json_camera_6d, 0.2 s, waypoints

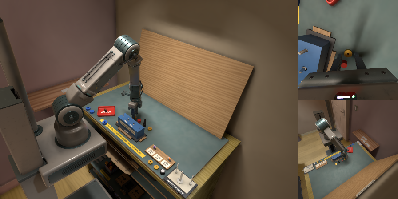R -98 103 1340, -6 83 56, 34 -51 79, 38. Base. Camera 1700, 7 -83 -56
{"arm": {"position": [-0.098, 0.103, 1.340], "rotation": [-0.939, -0.238, 0.247, 0.337, -0.512, 0.790], "gripper": 0.038}, "base": [0.000, 0.000, 0.000]}

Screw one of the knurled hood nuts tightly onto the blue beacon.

{"arm": {"position": [-0.100, 0.109, 1.345], "rotation": [-0.939, -0.238, 0.247, 0.338, -0.513, 0.790], "gripper": 0.038}, "base": [0.000, 0.000, 0.000]}
